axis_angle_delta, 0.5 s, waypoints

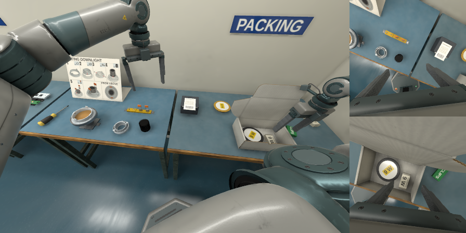R 209 -702 919, 6 1 -100, -39 -92 -3, 96. L 615 -138 1103, 0 0 -100, 0 -100 0, 128. Base. Camera 125 -38 1410, 61 -29 -74, -43 -90 0

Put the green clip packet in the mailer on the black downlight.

right position: -1.0 -9.5 -1.2; rotation: 0.01 -0.32 0.95 35.3
left position: 0.0 0.0 0.0
base: 0.0 0.0 0.0
